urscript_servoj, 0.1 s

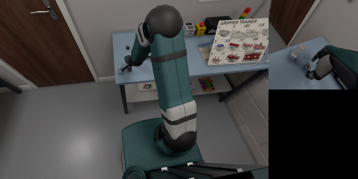R joints -10 38 117 -15 -3, 590 111 33, 4 -2 -100, 98 22 4, 25, tips 15 19 125, 16 75 126, 6 44 74. Torso joints 597. Base. Camera 6 163 751, 48 -8 -87, -15 -99 0
servoj([-0.1811, 0.6634, 2.0504, -0.2582, -0.0447])
rq_move(188)
set_thumb([0.015, 0.019, 0.125])
set_index([0.016, 0.075, 0.126])
set_middle([0.006, 0.044, 0.074])
set_torso([0.597])
set_base([0.000, 0.000, 0.0000])

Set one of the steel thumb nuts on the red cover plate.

servoj([-0.1839, 0.6980, 2.0410, -0.2856, -0.0426])
rq_move(204)
set_thumb([0.015, 0.023, 0.125])
set_index([0.016, 0.070, 0.126])
set_base([0.000, 0.000, -0.0002])
